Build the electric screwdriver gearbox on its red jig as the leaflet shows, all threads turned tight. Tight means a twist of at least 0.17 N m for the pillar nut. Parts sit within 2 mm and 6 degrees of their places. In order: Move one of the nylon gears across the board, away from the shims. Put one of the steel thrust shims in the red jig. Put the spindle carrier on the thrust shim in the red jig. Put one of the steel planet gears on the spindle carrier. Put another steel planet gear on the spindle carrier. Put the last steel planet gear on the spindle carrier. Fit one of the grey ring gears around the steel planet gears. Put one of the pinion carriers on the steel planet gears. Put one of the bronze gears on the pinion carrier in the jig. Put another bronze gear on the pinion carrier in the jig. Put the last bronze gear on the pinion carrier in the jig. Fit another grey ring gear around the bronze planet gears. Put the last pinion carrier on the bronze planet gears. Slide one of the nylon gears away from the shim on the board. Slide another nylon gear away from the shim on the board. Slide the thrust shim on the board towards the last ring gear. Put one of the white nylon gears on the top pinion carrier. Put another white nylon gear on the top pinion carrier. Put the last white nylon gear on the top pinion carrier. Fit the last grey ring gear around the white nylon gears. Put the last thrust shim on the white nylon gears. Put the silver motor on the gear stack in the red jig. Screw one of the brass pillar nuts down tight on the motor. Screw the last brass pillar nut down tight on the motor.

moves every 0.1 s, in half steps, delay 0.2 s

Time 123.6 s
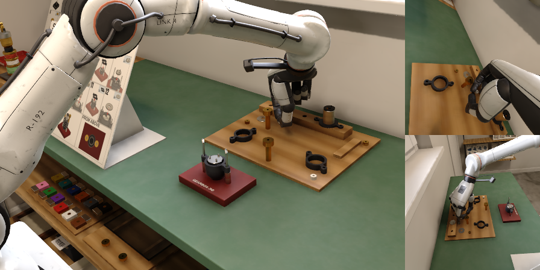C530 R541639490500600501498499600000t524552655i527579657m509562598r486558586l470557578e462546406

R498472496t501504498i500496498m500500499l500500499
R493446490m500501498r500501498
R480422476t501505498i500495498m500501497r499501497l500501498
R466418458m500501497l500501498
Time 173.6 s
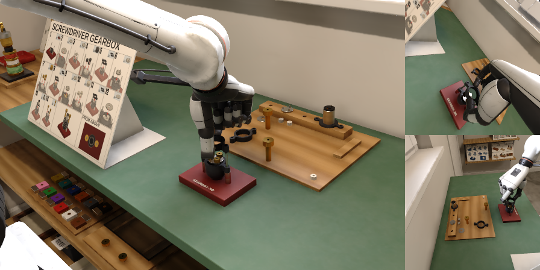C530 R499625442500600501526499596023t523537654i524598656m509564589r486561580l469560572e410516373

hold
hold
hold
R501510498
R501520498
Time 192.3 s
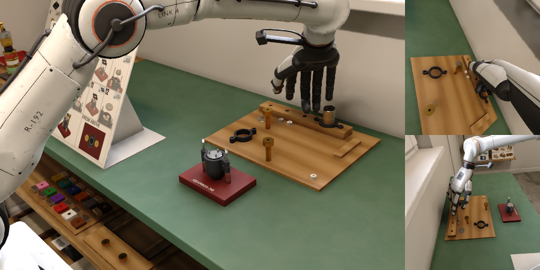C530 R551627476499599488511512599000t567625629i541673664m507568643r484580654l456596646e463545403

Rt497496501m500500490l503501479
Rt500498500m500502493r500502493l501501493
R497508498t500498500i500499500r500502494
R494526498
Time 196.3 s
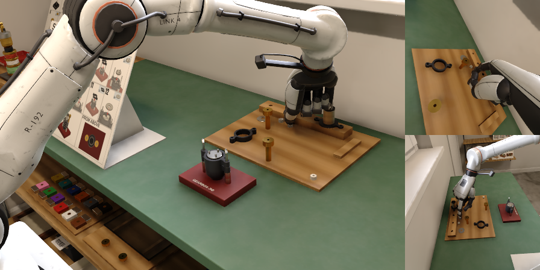C530 R550639474499599488511512599000t547611634i541657672m508557591r486553584l469553577e464545402

R501500478
R501500478
R499500477
R499500477
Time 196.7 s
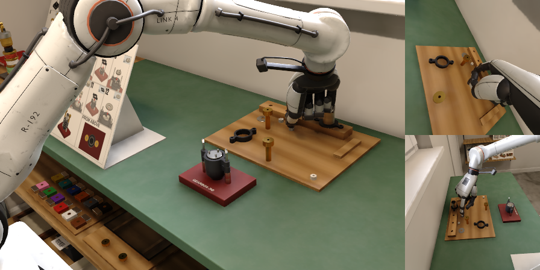C530 R550639470499599489511511599000t547611634i541656672m508557591r486553584l469553577e463544400

R500498480
R499498487
hold
hold
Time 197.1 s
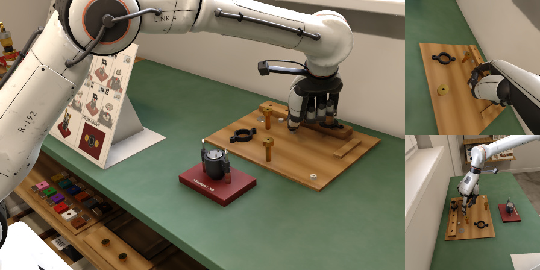C530 R550638465499599489511511599000t547611634i541656672m508557591r486553584l469553577e463542398

R495488506
R493478517
R485480544
R479492566i500501500
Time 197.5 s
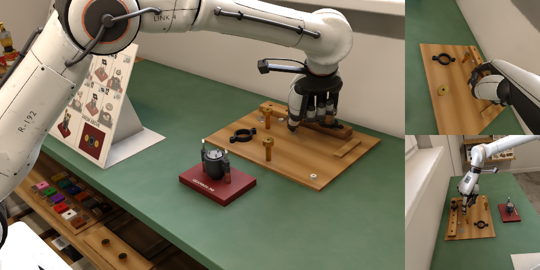C530 R550637466499599488511512599000t547611634i541655673m508557591r486553584l469553577e462542398

R478502571
R482504559
R490510530
R496514509
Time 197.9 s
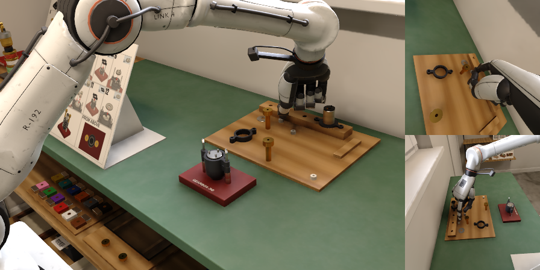C530 R547636478498599488511513599000t547611634i541656673m508557591r486553584l469553577e462544403

hold
R498502499
hold
Ri500500499
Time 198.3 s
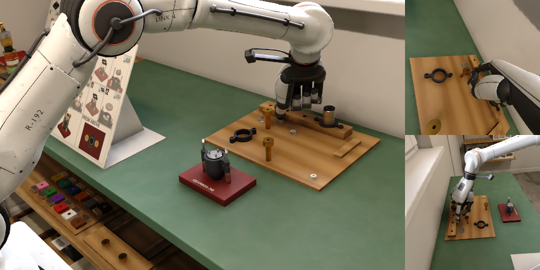C530 R545638482499599488511512599000t547611634i541656673m508557591r486553584l469553577e462545405

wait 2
R500500497
R498500489i500499501
R496498478
R496498472
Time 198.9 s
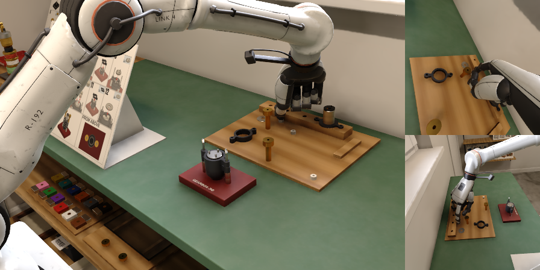C530 R545639482499599488511512599000t547611634i541656672m508557591r486553584l469553577e462545405

R496498472
R496500475
R496500475
R496500472
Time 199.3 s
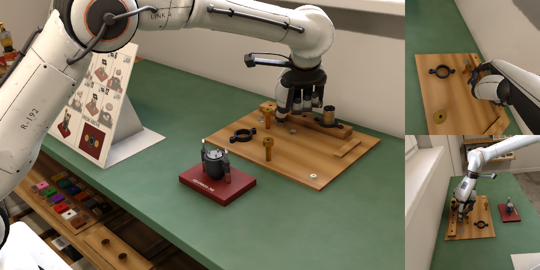C530 R545639477499599489511511599000t547611634i541656672m508557591r486553584l469553577e461543403

R496498475
R496498485
Ri500498500
R498500499
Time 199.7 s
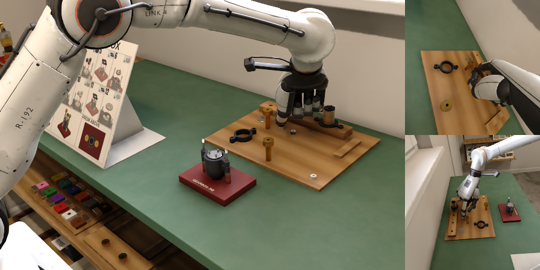C530 R544638472499599489511511599000t547611634i541656672m508557591r486553584l469553577e459540400

hold
hold
R498482499i499499501
R497462500498502499500
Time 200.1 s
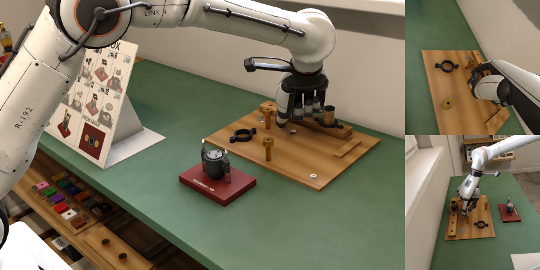C530 R544639471499599488511512599000t547611634i541655672m508557591r486553584l469553577e459540400

R495438504498506499500i500501500
R489428509497512500500
R480438517499522502500
R471462523499530502500
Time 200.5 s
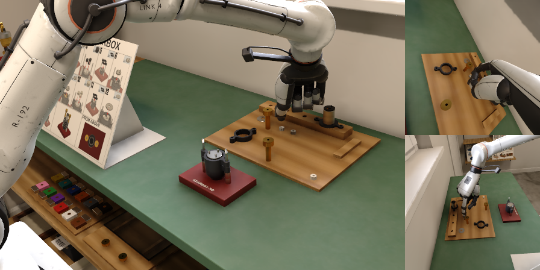C530 R544632471499599488513512598000t547611634i540655673m508557591r486553584l469553577e457538399

R467484528497532500500
R466494530498534499500
R464502529498534499500
R464502529498534499500
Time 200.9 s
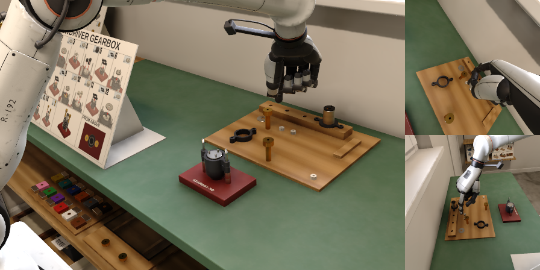C530 R538623476495599487532514594000t547611634i541655672m508557591r486553584l469553577e450533399

R466502530498534499500
R466500530500536500500
R466502527500534500500
R466502527498534499500
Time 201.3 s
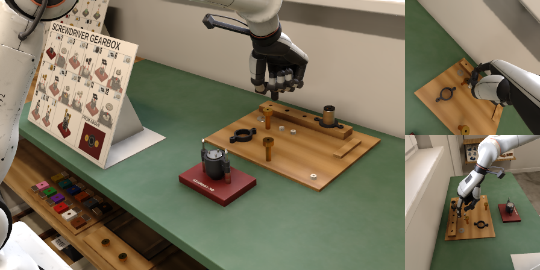C530 R531623483492599488556515582000t547611634i541656672m508557591r486553584l469553577e443529400

R464502529497536500500
R464502529497536500500
R466502527498534499500
R466502527500534500500
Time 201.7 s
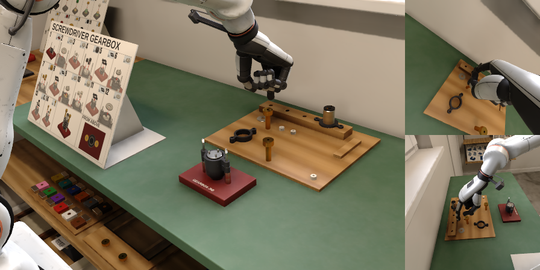C530 R523624489488599490576516564000t547611634i541656672m508557591r486553584l469553577e437528402

R468508526499532502500
R472514524497530500500
R478524516497522500500
R487528508499512502500
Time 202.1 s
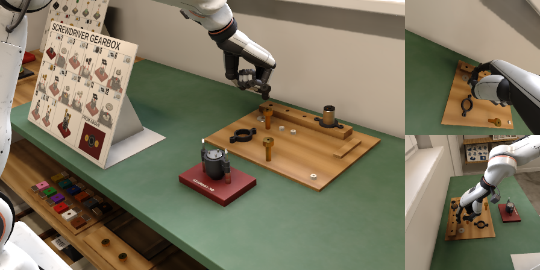C530 R517625495486599494588516545000t547611634i541656672m508557591r486553584l469553577e434528406

R494520501
R498506499
hold
hold
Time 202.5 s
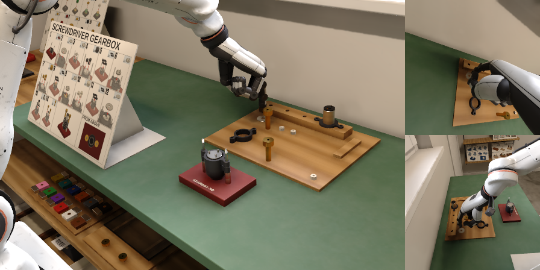C530 R513630499484599494593517531000t547611634i541656672m508557591r486553584l469553577e434530409

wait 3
R501498498
hold
R500498497
hold
R500500497
R500514497
R500528497
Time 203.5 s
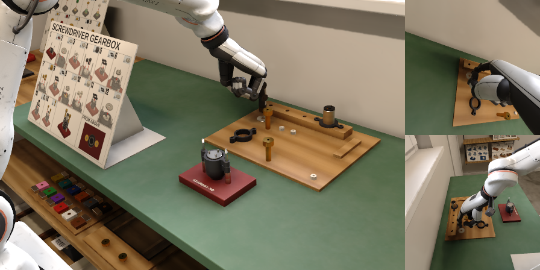C530 R513631499484598494593517532000t547611634i541656672m508557591r486553584l469553577e434530409

R498530499
R498522499
R500516497
R500514497
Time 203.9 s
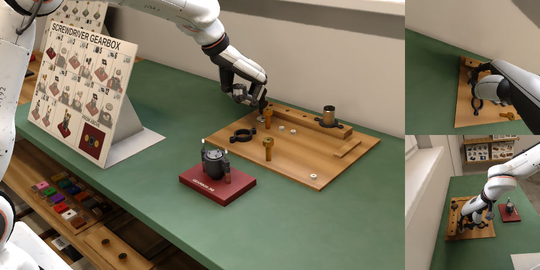C530 R513635499483598494593518532000t547611634i541656672m508557591r486553584l469553577e435531410

hold
hold
hold
hold
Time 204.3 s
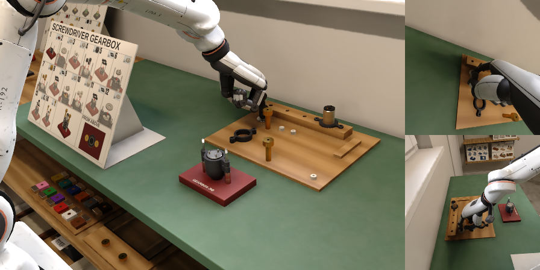C530 R513639499484599494593517532000t547611634i541656672m508557591r486553584l469553577e436531411

R491500496
R483500493
R477500491500500500500
R477498491
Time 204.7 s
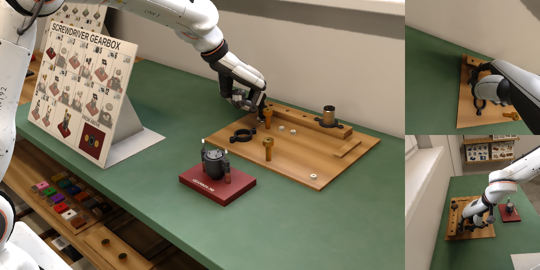C530 R512639498484599495593517532000t547611634i541657672m508557591r486553584l469553577e435531411

R479498492
R479498492
R479498492
R479498492i500499501
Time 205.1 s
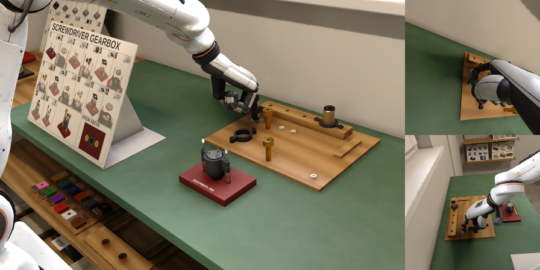C530 R507639497485599495593516532000t547611634i541656672m508557591r486553584l469553577e432529409

hold
R495498496i500499500
hold
hold
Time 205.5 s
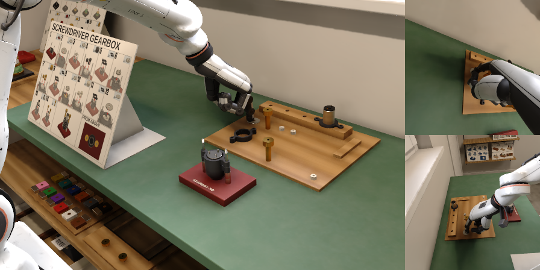C530 R504639496485599495593516532000t547611634i541656673m508557591r486553584l469553577e430527407

hold
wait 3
R498486499501500496500
R500470497504500491500
R503454492505500489500
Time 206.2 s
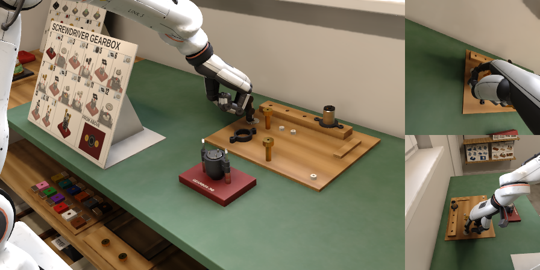C530 R504639496484599495593517532000t547611634i541656672m508557591r486553584l469553577e430527407

R512446487503500490500
R531446478503498490500
R542452469504498488500
R540464469504498488500
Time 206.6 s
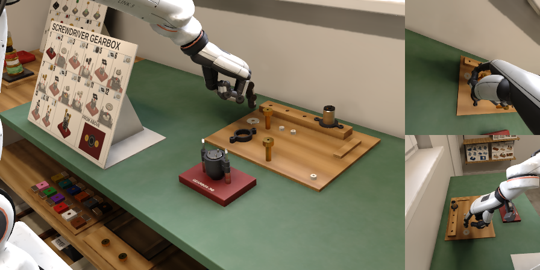C530 R506629494493600498594508532000t547611634i541656672m508557591r486553584l469553577e427524403

R526474477503498490500
R514486488502498494500
hold
hold
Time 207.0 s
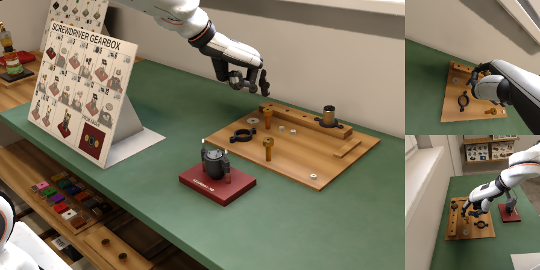C530 R514622489500600500594500534000t547611634i541656672m508557591r486553584l469553577e425522397

hold
Rt499498503i499500500
Rt498479522i494499502m500500502l500500501
Rt490435544i488496504m501502507r500501502l501500502
R500498497t482399539i489492504m501501508r500501504l501501504
